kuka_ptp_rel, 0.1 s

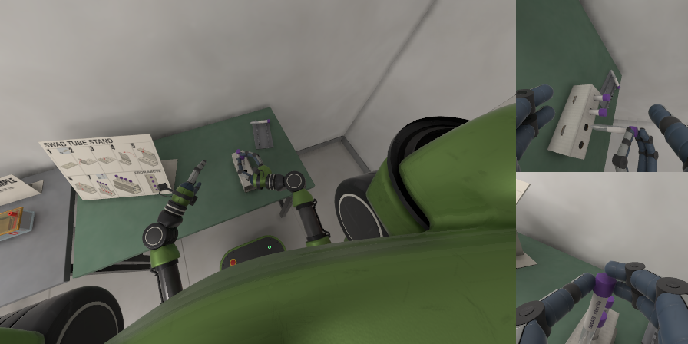R joints 5 -29 126 69 -66 0, 463 -101 206, 94 33 -5, 33 -87 36, 12, tips 0 -15 145, 12 11 145, -12 17 146. L joints -1 -31 131 96 -44 74, 443 75 226, 75 -48 -45, 17 -52 84, 93, tips 0 56 146, 12 -55 146, -12 -54 147. Torso joints 646. Base. Camera 89 -23 832, 42 -16 -89, -36 -93 0

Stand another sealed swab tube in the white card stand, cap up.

R: PTP_REL {A1 0.57, A2 -0.03, A3 -0.59, A4 0.36, A5 -0.40, A6 -0.58}
R: GRIP(0.0)
L: GRIP(92.6)
